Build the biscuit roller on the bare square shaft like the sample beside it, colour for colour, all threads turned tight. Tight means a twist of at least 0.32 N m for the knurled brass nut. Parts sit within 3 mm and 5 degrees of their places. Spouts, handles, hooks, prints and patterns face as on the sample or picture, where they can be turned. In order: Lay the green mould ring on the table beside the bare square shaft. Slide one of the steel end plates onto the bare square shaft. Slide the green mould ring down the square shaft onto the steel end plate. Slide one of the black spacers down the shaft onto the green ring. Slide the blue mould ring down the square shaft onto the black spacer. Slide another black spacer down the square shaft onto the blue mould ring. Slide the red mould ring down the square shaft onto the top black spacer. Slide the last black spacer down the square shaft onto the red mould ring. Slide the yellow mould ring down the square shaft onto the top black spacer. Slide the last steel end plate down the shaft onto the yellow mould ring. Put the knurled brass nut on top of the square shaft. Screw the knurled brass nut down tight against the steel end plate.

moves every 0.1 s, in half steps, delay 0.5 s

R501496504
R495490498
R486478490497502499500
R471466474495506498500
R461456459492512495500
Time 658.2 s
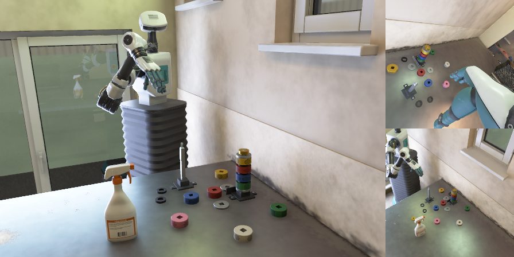C516 R455554599500600500574500433096t515488623i521606624m504606625r487607622l472604602e398572635

R452450445487518494500
R448446434485524493500
R444444429484526491500
R444444429483526489500
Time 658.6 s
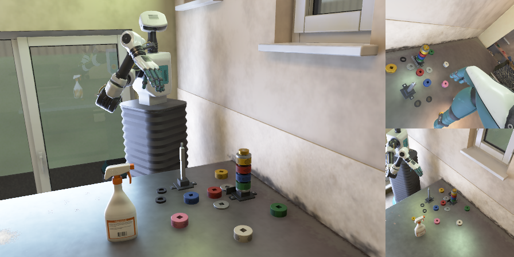C516 R453551597500600499573499432096t515488623i521606624m504606625r487607622l472604602e396570634

R442444430483526489500
R440442431483528489500
R440440435486528490500
R441436439488530490500
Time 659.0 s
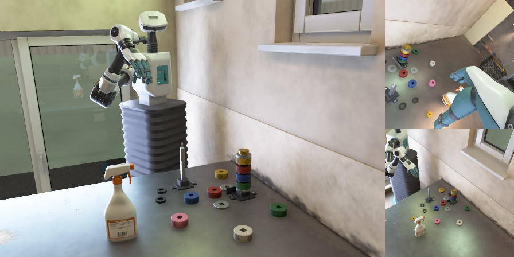C516 R443542584505599491563490423096t515488623i521606624m504606625r487607622l472604602e391564633

R440432443490532491500
R439426450492534490500
R437422464495534493500
R437414479499536496500
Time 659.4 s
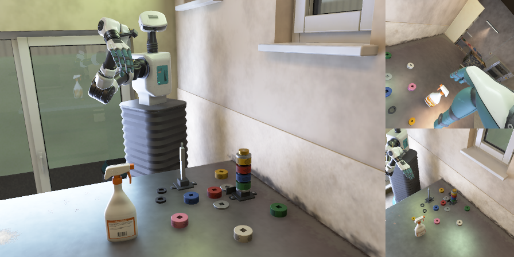C516 R430531569510597479546477414096t515488623i521606624m504606625r487607622l472604602e391559632

R438410495503536497500
R440406512506536498500
R441408524506534500500
R439406531509534501500
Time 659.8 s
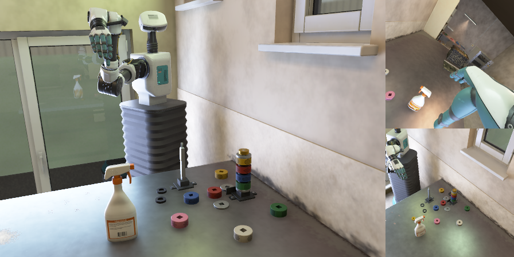C516 R418518557511595471524469408096t515488623i521606624m504606625r487607622l472604602e402551629

R444416532509530501500
R450424527507524502500
R461442517503516503500
R474458503
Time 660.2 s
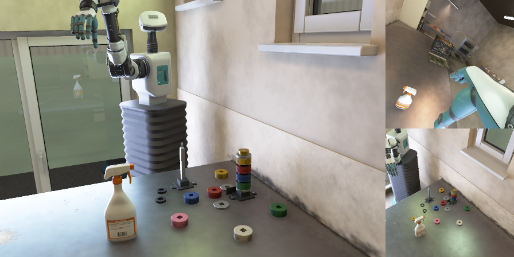C516 R406503555508596472503471404096t515488623i521606624m504606625r487607622l472604602e415531629

R484476497
hold
hold
hold
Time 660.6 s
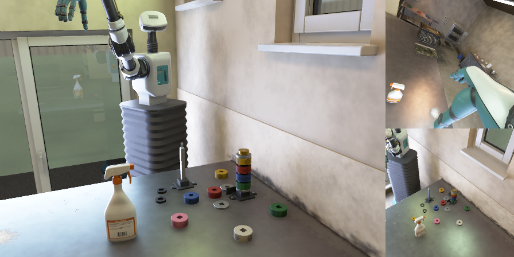C516 R393485561502597477482478404096t515488623i521606624m504606625r487607622l472604602e418508636

hold
R502496506500502500500
R500496506
R500498504
